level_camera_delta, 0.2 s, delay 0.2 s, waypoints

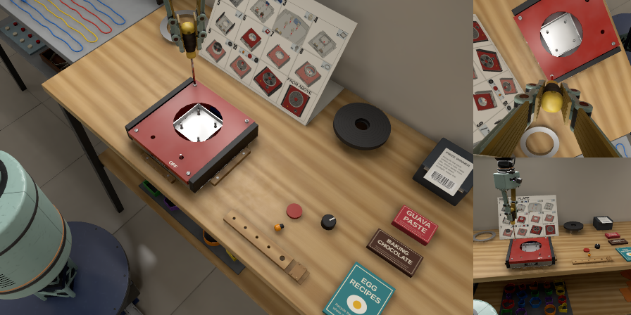R -118 726 823, 0 100 0, -98 0 -20, 30. Base. Camera 947, 0 84 55, 100 0 0

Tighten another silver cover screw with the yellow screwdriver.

R501500500500429500490 B500500500
